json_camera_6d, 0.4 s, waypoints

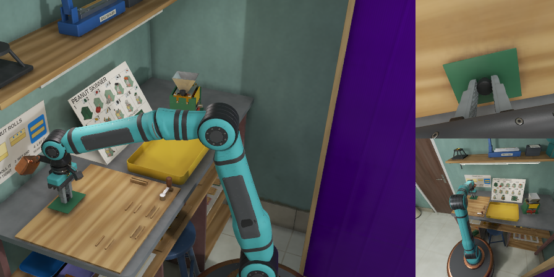R -504 209 1708, -3 84 54, -36 49 -79, 22. Base. Camera 1146, 2 -84 -54
{"arm": {"position": [-0.504, 0.209, 1.708], "rotation": [0.932, 0.214, -0.292, -0.361, 0.493, -0.791], "gripper": 0.022}, "base": [0.000, 0.000, 0.000]}

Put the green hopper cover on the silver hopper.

{"arm": {"position": [-0.396, 0.111, 1.764], "rotation": [0.822, 0.324, -0.467, -0.568, 0.434, -0.699], "gripper": 0.001}, "base": [0.000, 0.000, 0.000]}
